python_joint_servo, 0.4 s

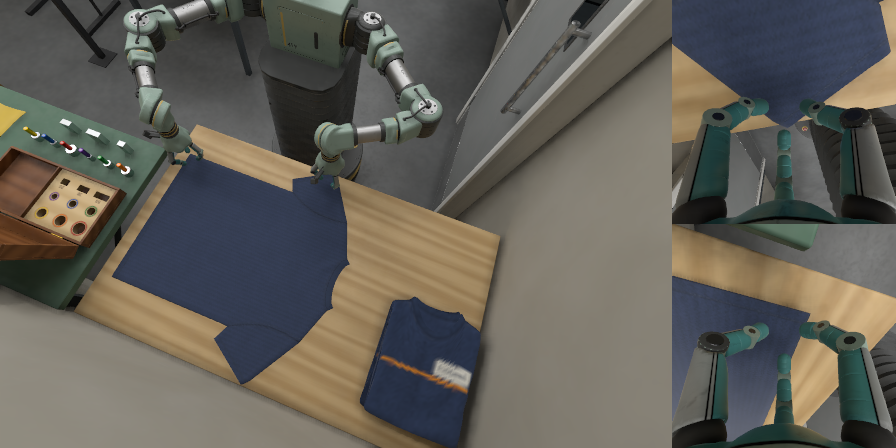R joints 97 36 -102 78 -114 100 25, 585 -249 843, 0 0 -100, -97 26 0, 42, tips 0 -29 147, 25 14 147, -25 15 147. L joints 93 49 -94 110 -122 106 -46, 471 246 842, 0 0 -100, 29 -96 0, 41, tips 0 29 146, 25 -14 147, -25 -14 146. Torso joints 255. Base. Camera 956 416 1822, -32 -8 -94, -36 93 4
right.servo_j([1.694, 0.629, -1.788, 1.362, -1.982, 1.741, 0.438])
right.gripper.move(0.042)
right.move_thumb(0.000, -0.029, 0.147)
right.move_index(0.025, 0.014, 0.147)
right.move_middle(-0.025, 0.015, 0.147)
left.servo_j([1.625, 0.857, -1.645, 1.912, -2.137, 1.844, -0.801])
left.gripper.move(0.041)
left.move_thumb(0.000, 0.029, 0.146)
left.move_index(0.025, -0.014, 0.147)
left.move_middle(-0.025, -0.014, 0.146)
torso.move(0.255)
base.move(0.000, 0.000, 0.000)

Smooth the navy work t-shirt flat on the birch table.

right.servo_j([1.646, 0.633, -1.785, 1.366, -1.996, 1.695, 0.462])
right.move_index(0.026, 0.014, 0.147)
right.move_middle(-0.026, 0.014, 0.147)
left.servo_j([1.576, 0.853, -1.653, 1.908, -2.162, 1.800, -0.778])
left.gripper.move(0.042)
left.move_index(0.025, -0.014, 0.146)
base.move(0.000, 0.000, 0.001)
